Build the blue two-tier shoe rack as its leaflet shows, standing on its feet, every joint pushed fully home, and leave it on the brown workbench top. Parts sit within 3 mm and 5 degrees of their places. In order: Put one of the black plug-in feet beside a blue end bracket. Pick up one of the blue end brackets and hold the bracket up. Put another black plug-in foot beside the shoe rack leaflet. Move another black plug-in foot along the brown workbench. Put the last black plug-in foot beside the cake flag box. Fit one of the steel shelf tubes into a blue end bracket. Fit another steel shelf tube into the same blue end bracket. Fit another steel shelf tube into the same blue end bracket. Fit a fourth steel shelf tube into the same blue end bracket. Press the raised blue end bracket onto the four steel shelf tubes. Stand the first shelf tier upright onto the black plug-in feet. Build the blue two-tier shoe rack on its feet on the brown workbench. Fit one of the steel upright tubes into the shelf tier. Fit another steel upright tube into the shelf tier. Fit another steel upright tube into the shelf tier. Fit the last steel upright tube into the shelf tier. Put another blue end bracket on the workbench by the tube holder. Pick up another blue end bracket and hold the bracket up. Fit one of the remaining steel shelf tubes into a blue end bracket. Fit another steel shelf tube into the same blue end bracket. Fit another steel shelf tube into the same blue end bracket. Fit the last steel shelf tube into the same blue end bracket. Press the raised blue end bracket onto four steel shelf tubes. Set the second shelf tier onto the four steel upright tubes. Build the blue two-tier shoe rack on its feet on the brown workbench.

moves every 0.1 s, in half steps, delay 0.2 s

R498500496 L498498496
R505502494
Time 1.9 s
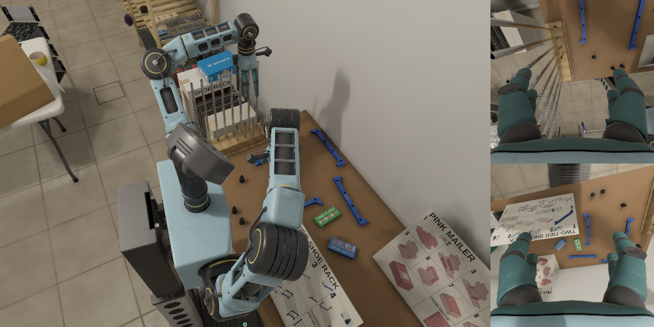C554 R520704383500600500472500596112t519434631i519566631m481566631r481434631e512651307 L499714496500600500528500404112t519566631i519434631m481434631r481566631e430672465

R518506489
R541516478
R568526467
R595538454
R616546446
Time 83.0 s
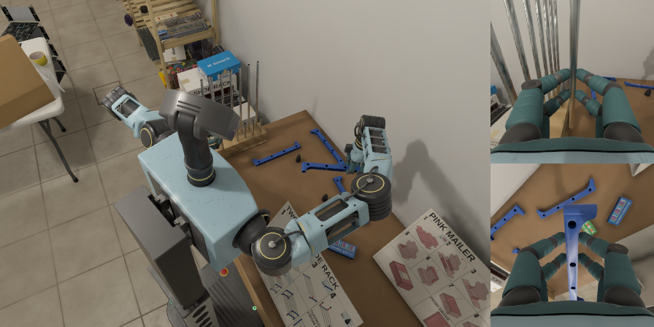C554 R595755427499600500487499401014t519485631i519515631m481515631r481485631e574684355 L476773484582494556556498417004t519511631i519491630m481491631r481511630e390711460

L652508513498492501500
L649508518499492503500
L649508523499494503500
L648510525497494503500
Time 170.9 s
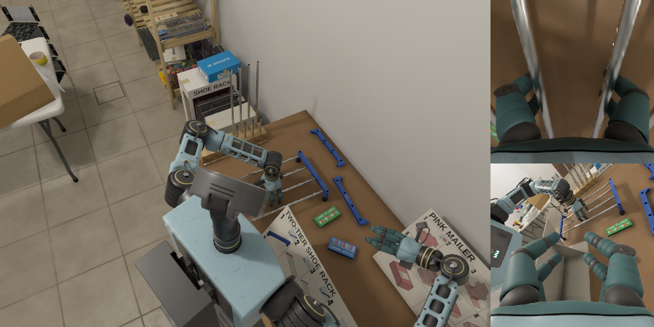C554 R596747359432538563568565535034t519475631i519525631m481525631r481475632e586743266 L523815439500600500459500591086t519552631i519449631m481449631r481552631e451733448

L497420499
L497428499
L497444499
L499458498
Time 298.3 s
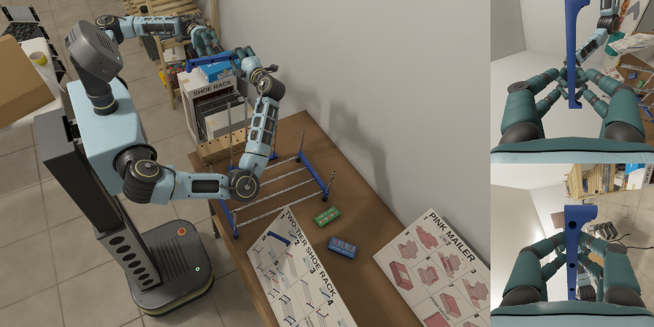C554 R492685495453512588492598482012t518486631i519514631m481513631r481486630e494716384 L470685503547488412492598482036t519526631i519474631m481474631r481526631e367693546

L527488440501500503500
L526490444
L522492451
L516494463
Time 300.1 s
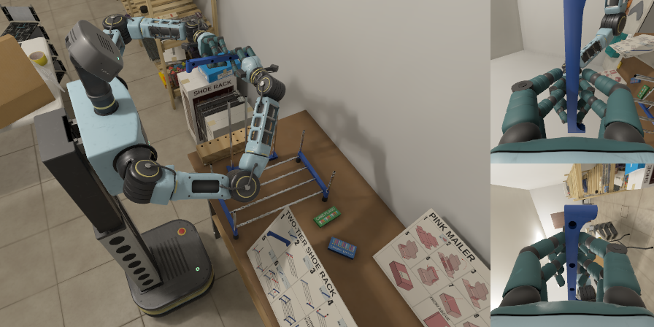C554 R492685495453512588492598482012t518486631i519514631m481513631r481486630e494716384 L477683490547489412490598482021t519518631i519481631m481481631r481520631e375692547

Lt500495500i500505500m500505500r500496500
Lt500500499i500503500m500503500r500496500
Lt500501499i500500499m500500499r500496500
Lt500493498i500509497m500509497r500494498
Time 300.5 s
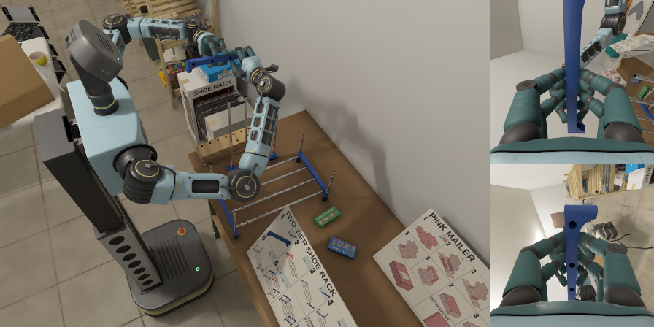C554 R492685495453512588492598482012t518486631i519514631m481513631r481486630e494716384 L477683490547489412490598482016t519516631i519484632m481484632r481516631e375692547

Lt500483493i500523489m500523489r500480490
Lt500475488i500535480m500535480r500468481
Lt500474486i500537476m500537476r500465478
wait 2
Rt500509497i500483493m500483493r500516493
Rt500501500i500501500m500499500r500499500
Rt500498500i500502500m500502500r500498500
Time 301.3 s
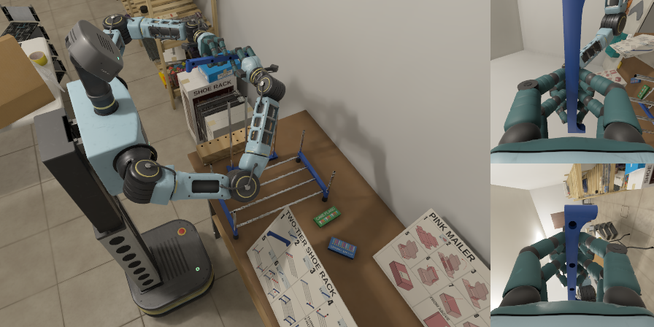C554 R492685495453512588491598482013t518486631i519514631m481514631r481485630e494716384 L477683490547489412490598482011t519514630i519486631m481486631r481514630e375692547

Rt500496500i500504500m500504500r500496500
Rt500490499i500509499m500510499r500491500
Rt500490500i500509500m500510500r500490501
Rt500494500i500506500m500507500r500495501
hold
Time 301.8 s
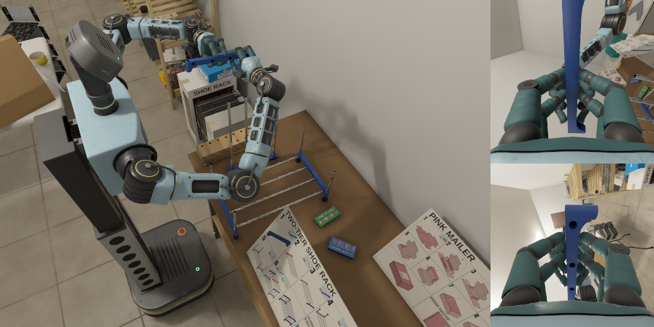C554 R492685495453512588492598482026t518478631i519521631m481520631r481479630e494716384 L477683490547489412490598482011t519514630i519486631m481486631r481514630e375692547

R500498491 L498500499
R503498486 L497500501
R511496472 L492500507
R519494458 L488502514502500501500
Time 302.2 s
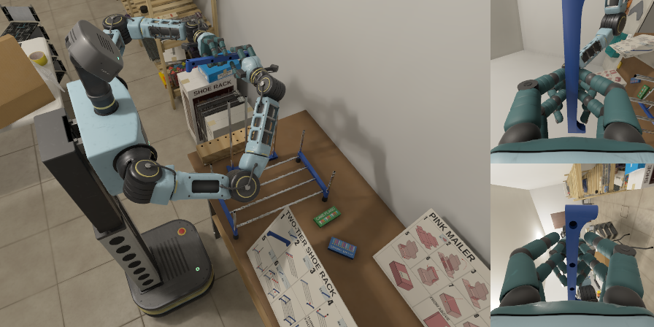C554 R492685494453512588492598482034t518475631i519525631m481525631r481475631e494716383 L477683490547489412490598482011t519514630i519486631m481486631r481514630e375693547

R528488438499502497500 L481506524509502504500
R535482419501502494500 L476512535519504507500
R542472402500504487500 L476518539530506511500
R544462388501506480500 L480522537543508517500
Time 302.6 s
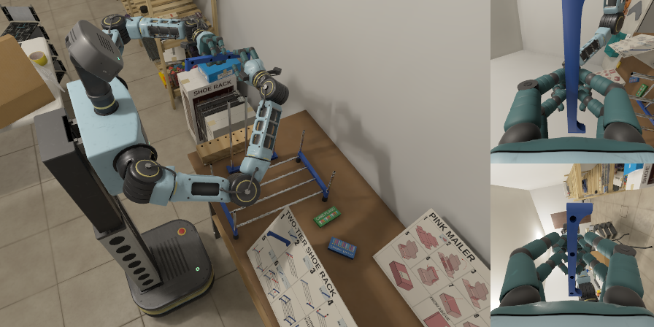C554 R496684486454513588492598482034t518475631i519525631m481525631r481475631e494716377 L474684494546493412488598486011t519514630i519486631m481486631r481514630e372692547

R542450378500508473500 L490522524553510519500
R541440373498510468500 L504520511561510521500
R535436375499510466500 L519514494565510521500
R531436384498508468500 L532510480569510523500e575444492
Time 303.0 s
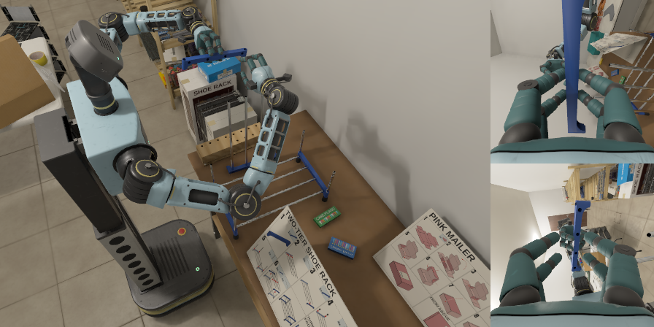C554 R503678470459517590502598482034t518475631i519525631m481525631r481475631e495712364 L472688499542516411480598508011t519514630i519486631m481486631r481514630e374689547

R523446404497506474500 L542508469570508521500e590432484
R518458428498504481500 L551506460570508521500e600426474
R510472453499502488500 L557506452568510520500e612420459
L562506446568510520500
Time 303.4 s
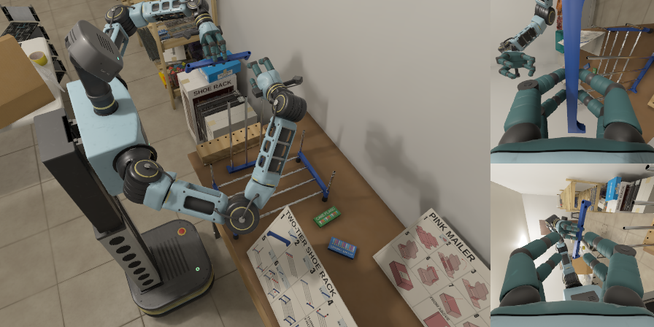C554 R508669453467524591518596480034t518475631i519525631m481525631r481475631e495706354 L477691497532553421470584545011t519514630i519486631m481486631r481514630e387679545

L568508440568510520500
R498498495 L572510435568508520500
L576516433568508520500
L581522431567506522500
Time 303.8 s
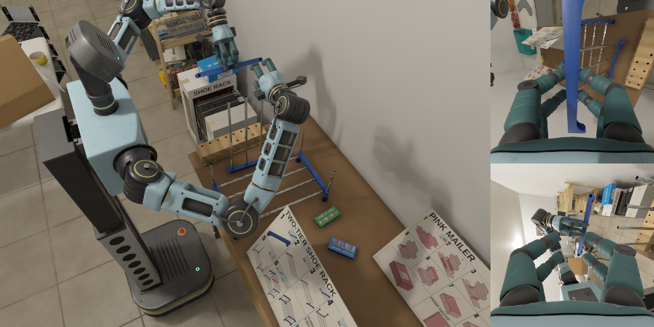C554 R509666449469526591521596480034t518475631i519525631m481525631r481475631e494705353 L487693489520582446465558574011t519514630i519486631m481486631r481514630e407666534

L579530434565506521500
L574534441559504520500
L560536451548504515500
L542532465535502511500
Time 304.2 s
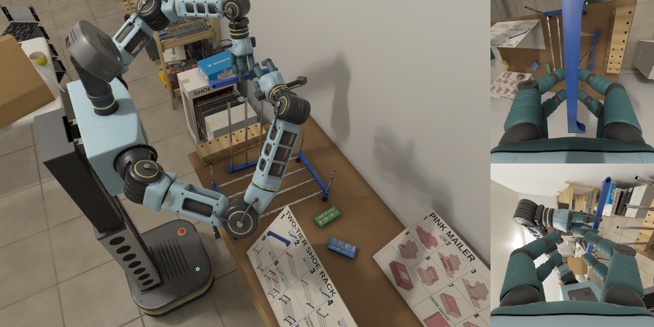C554 R509667448469526591521596480034t518475631i519525631m481525631r481475631e494705353 L501697480506598479464522591011t519514630i519486631m481486631r481514630e427659511

L523524480523500507500t500476488r500466478
L509514491
hold
hold
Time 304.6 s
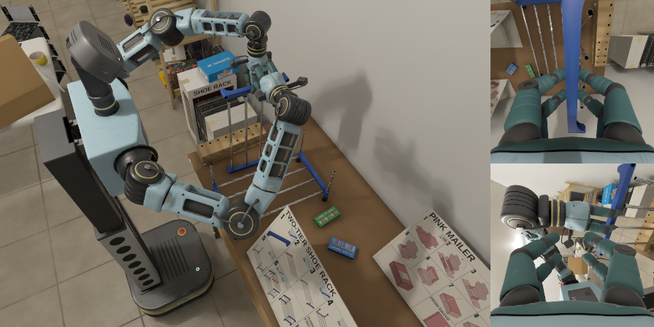C554 R509667448469526591521596480034t518475631i519525631m481525631r481475631e494705353 L508702475499600499463501593011t519514630i519486631m481486631r481514630e436661496

hold
hold
hold
L496500500
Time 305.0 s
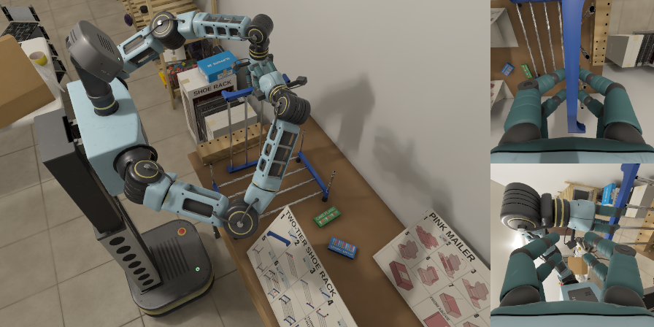C554 R509666448469526591521596480034t518475631i519525631m481525631r481475631e494705353 L508702475499600500463499593011t519514630i519486631m481486631r481514630e436661496

R496498503 L495500502
R495498506 L493500505
hold
L494500504
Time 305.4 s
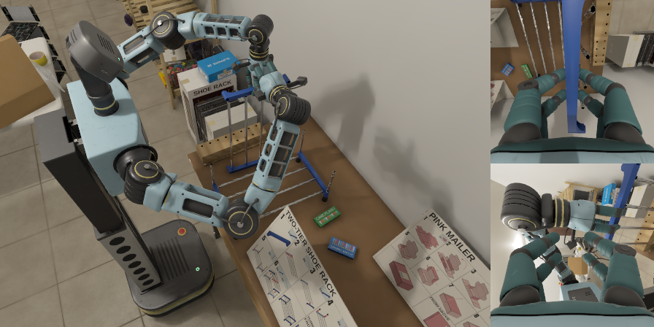C554 R509666448469526591521596480034t518475631i519525631m481525631r481475631e494705353 L508702475499600500463500593011t519514630i519486631m481486631r481514630e436661496

hold
hold
L493504505
L492510512498502499500
L489520522
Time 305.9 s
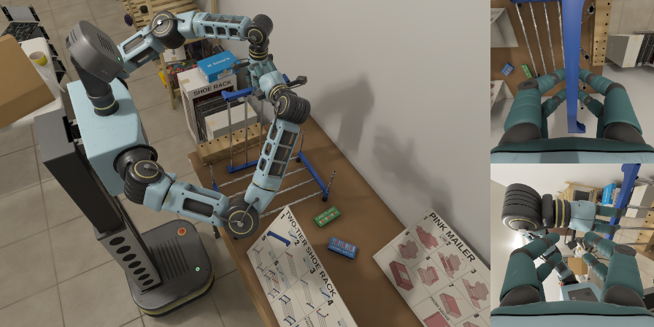C554 R509666449469526591521596480034t518475631i519525631m481525631r481475631e494705353 L508703475499600500463500593011t519514630i519486631m481486631r481514630e436661497

L486528529
L485534530498500499500
L487534527
L490526520498500499500
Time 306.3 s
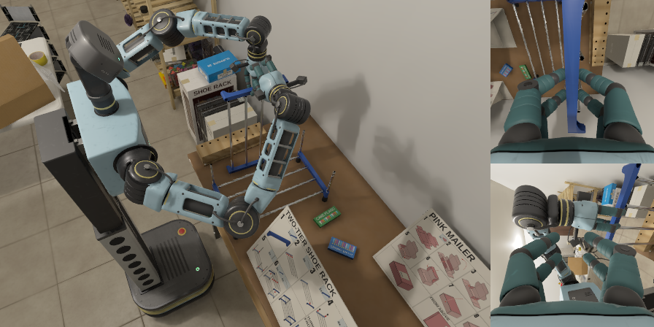C554 R509666449469526591521596480034t518475631i519525631m481525631r481475631e494705353 L507707479499600499464501593011t519514630i519486631m481486631r481514630e434661502

L492518512r500465477
L495510506
hold
hold
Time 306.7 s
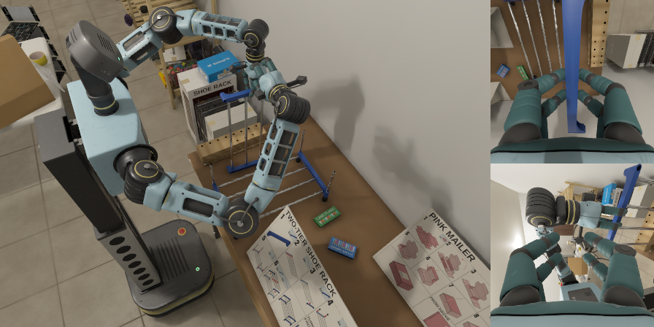C554 R509666449469526591521596480034t518475631i519525631m481525631r481475631e494705353 L506711481500600498464501593011t519514630i519486631m481486631r481514630e433662505

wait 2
L496500500
L496502500
L496506500
L497508501
L497514501
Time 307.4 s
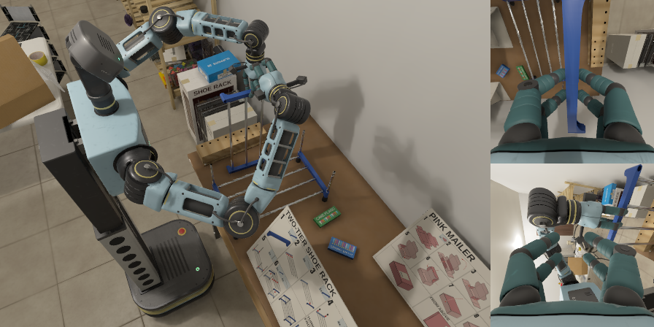C554 R509666449469526591521596480034t518475631i519525631m481525631r481475631e494705353 L506711481500600498464501593011t519514630i519486631m481486631r481514630e433663506

L496516503
L495520502
L495524502
L496530500
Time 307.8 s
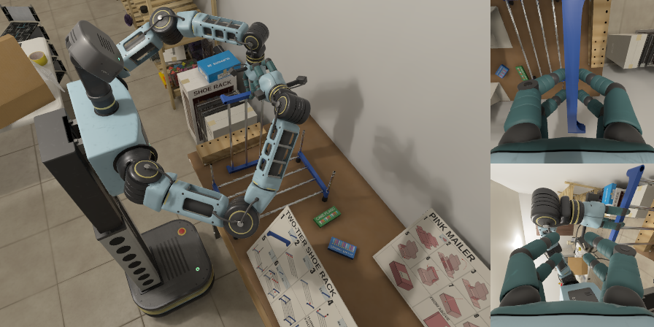C554 R509666449469526591521596480034t518475631i519525631m481525631r481475631e494705353 L506713481500600498464501593011t519514630i519486631m481486631r481514630e433663506

L497534501
L499538502
L498540504t500475486r500466478
L498538504
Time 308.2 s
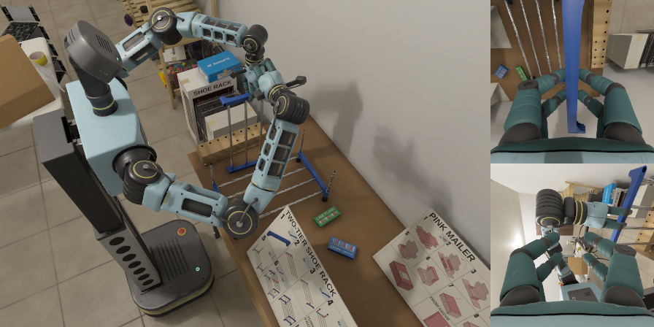C554 R509666449469526591521596480034t518475631i519525631m481525631r481475631e494705353 L506715481500600498464502593011t519513630i519486631m481486631r481514630e433664507

hold
L497520501
L497512501
L497504501
